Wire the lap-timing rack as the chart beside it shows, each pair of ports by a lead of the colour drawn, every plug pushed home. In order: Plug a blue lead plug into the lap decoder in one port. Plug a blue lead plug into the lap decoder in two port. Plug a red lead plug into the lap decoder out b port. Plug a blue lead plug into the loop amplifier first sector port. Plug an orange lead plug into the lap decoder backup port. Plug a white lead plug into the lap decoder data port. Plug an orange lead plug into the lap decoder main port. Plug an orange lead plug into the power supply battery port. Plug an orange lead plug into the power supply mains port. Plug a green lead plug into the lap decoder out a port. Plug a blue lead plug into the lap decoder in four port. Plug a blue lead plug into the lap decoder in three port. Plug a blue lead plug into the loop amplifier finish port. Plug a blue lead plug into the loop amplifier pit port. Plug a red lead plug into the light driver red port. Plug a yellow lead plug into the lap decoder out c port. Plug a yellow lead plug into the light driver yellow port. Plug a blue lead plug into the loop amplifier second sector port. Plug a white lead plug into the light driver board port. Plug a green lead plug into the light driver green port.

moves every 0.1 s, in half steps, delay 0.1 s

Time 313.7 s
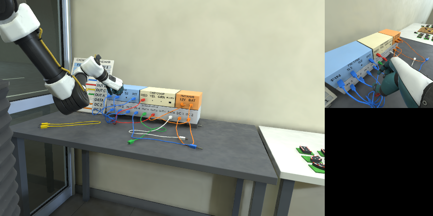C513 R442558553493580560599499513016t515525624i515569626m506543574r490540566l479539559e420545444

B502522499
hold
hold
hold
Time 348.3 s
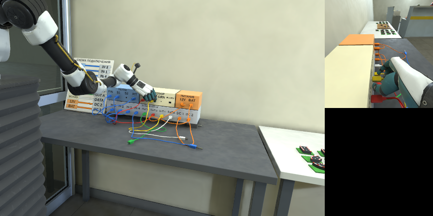C513 R491567566534581547581500442016t515525624i515569625m507544574r490540565l479539559e419537485

R493484487
R489466469
R487452457
R485446451
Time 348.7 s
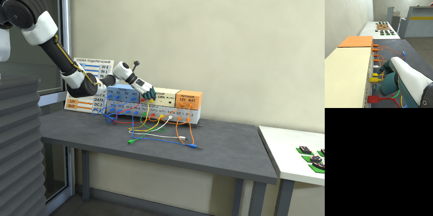C513 R489563562534581547581500442016t515525624i515569625m507544574r490540566l479539560e420539483

R489458462
R492478482
hold
R497496501
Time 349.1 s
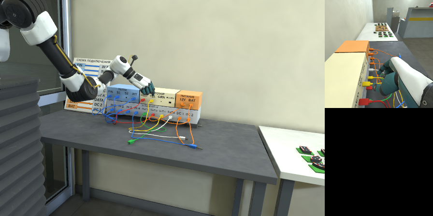C513 R487556556534581547581500442016t515525624i515569625m507544574r490540566l479539560e421542477

hold
hold
hold
B499497500
B497492501
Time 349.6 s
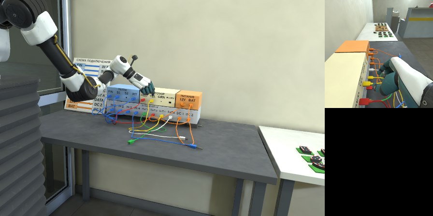C513 R487556556534581547581500442016t515525624i515569625m507544574r490540566l479539560e421542477

B495485501
B493478501
B490473502
B488468503
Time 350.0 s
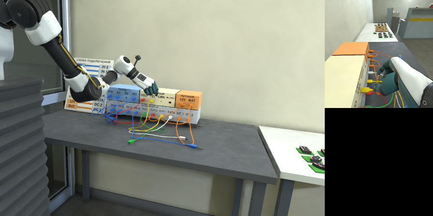C513 R494556553534581547581499442016t515525624i515569625m507544574r490540566l479539560e427542475

B487464503
B487460503
B486458503
B485457503
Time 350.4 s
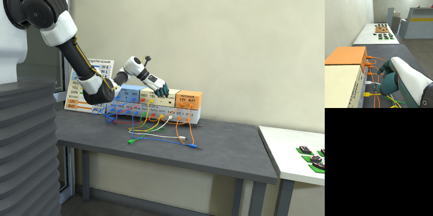C513 R506556548534581548582500442016t515525624i515569625m507544574r490540566l479539560e440542468

B484455503
B485456503
B485457503
B486459503
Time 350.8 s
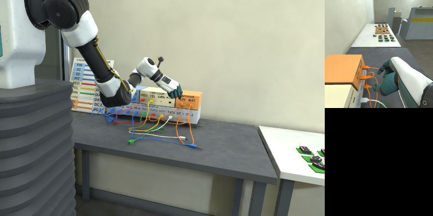C513 R523556541533581548582500443016t515525624i515569625m507544574r490540566l479539560e458542461

B487462503
B488466502
B490471502
B492477502
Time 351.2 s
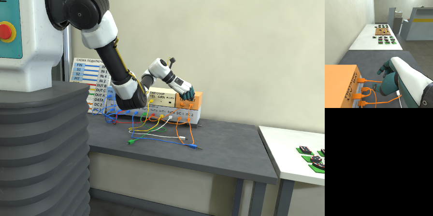C513 R539556534533581548583500444016t515525624i515569625m507544574r490540566l479539560e472542454

B494483501
R496496500 B496489501
hold
hold
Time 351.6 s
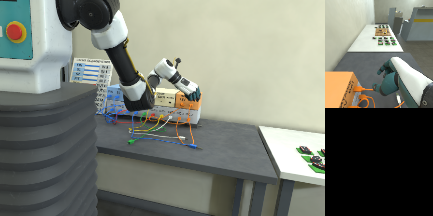C513 R544556531533581549583500444016t515525624i515569625m507544574r490540566l479539560e480542451

hold
R491518461500492500500
R487538423502482501500
R488548403503476499500
